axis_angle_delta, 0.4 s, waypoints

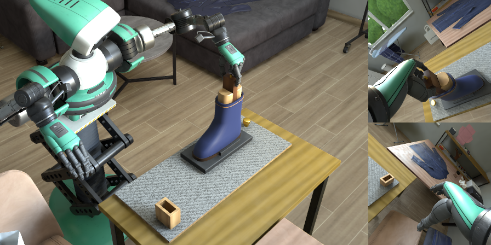R 442 -390 379, 0 0 -100, 100 0 0, 96, tips 15 -12 123, 21 106 124, 4 106 125, -13 107 122, -28 104 102. L 527 297 319, 2 -7 -100, -99 12 -3, 26, tips 13 -23 123, 15 -83 124, 6 -46 63, -10 -43 56, -22 -42 51. Camera 1219 -924 1239, -46 63 -63, 80 59 0

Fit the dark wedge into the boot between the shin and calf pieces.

right position: 0.1 0.0 -0.1; rotation: -0.22 0.85 -0.48 0.1
left position: 0.0 0.0 -5.0; rotation: 0.07 1.00 0.03 1.0; gripper: 1.1; thumb: 0.6 -3.6 -1.4; index: 0.6 5.1 -1.7; middle: 0.0 0.0 0.0; ring: 0.0 0.0 0.0; little: 0.0 0.0 0.0
